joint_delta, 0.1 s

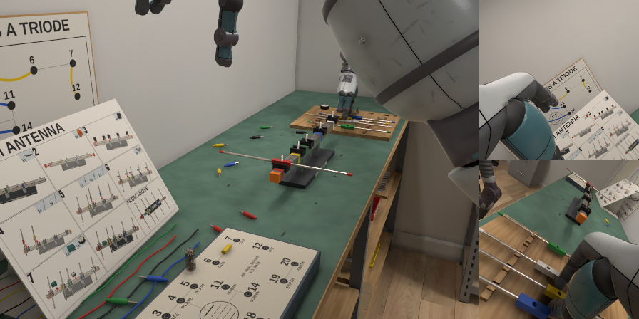R joints 90 63 -94 56 135 -79 -110, 659 -590 36, 0 5 -100, 0 100 5, 8, tips 21 38 153, 23 78 155, 8 55 93. L joints 34 58 28 114 69 -78 1, 625 548 452, 42 -7 -91, -89 16 -42, 119, tips 21 14 152, 30 -130 154, 6 -130 154. Torso joints 508. Base. Camera 286 1056 498, 42 -83 -37, -89 -45 0

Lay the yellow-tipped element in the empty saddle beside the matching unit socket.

R499500500498501499499502t500498501i501501500m500500500 L500500500501500500501500t500500500 B500500500
